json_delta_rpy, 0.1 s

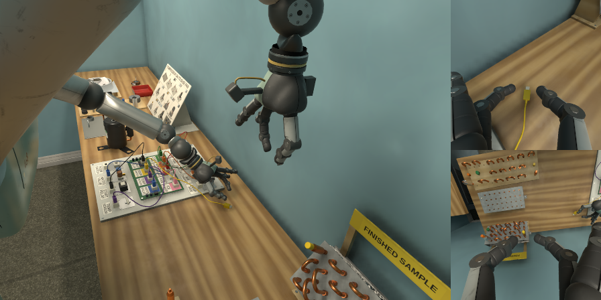R 538 -144 523, 0 0 -100, 0 100 0, 27, tips 0 -23 145, 23 103 129, 0 21 147, -23 103 129. L 636 266 72, 59 -47 -65, -65 -76 -5, 35, tips 0 27 145, 23 -102 130, 0 -26 147, -23 -102 129. Base. Camera 268 -537 807, 35 78 -53, 92 -38 5

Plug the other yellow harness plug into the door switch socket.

{"left": {"position": {"x": 0.2, "y": -0.2, "z": -0.4}}}
